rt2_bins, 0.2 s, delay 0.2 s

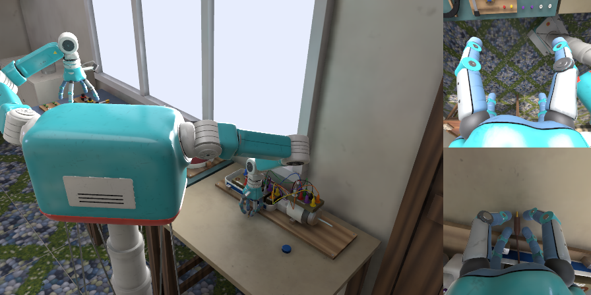R 299 -441 27, -13 8 -99, 95 30 -10, 29, tips 0 -21 123, 22 0 123, 0 21 123, -22 0 123. L 406 259 474, 1 0 -100, 0 -100 0, 126, tips 0 73 123, 73 0 123, 0 -73 123, -73 0 123. Base. Camera -930 -368 1046, 86 4 -50, 5 -100 2

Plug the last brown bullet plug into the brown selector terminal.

0 128 128 128 128 128 128 204 128 131 128 125 128 128 128 126 128 131 128 128 128 128 128 128 128 128 0 128 128 128 128 128 128 128 128 128 128 128 128 128 128 128
